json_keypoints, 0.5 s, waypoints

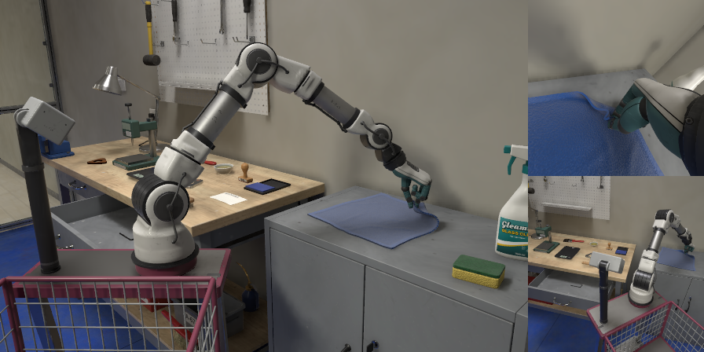R 456 -787 227, 9 -3 -100, -18 -98 1, 0, tips 16 37 125, 17 51 126, 6 45 63, -10 43 56. Camera -820 -439 684, 96 6 -28, 6 -100 -3
{"arm": {"points": [445.4, -784.1, 346.1, 458.1, -777.6, 226.6, 454.6, -797.3, 226.8], "thumb": [16.2, 37.2, 125.1], "index": [16.9, 51.0, 125.5], "middle": [6.3, 44.8, 62.7], "ring": [-10.1, 42.8, 56.0]}}

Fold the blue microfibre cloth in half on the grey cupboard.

{"arm": {"points": [424.5, -715.0, 353.6, 421.9, -705.3, 233.6, 426.9, -724.7, 233.6], "thumb": [19.0, 68.1, 111.3], "index": [22.5, 21.3, 109.5], "middle": [6.3, 44.6, 63.3], "ring": [-10.1, 42.9, 55.9]}}
